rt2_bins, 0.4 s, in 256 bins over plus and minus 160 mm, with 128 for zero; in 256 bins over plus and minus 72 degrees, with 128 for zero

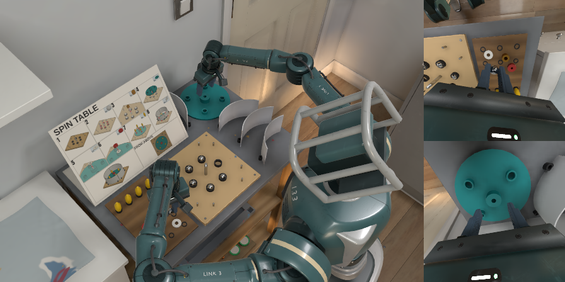R 648 -337 76, 17 -3 -98, 17 99 0, 56. L 433 180 122, 0 1 -100, 50 86 1, 18. Base. Camera 12 646 1282, 31 -52 -80, -84 -54 2

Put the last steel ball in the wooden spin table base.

0 128 128 128 128 128 128 124 130 53 128 128 128 128 255 128 128 128
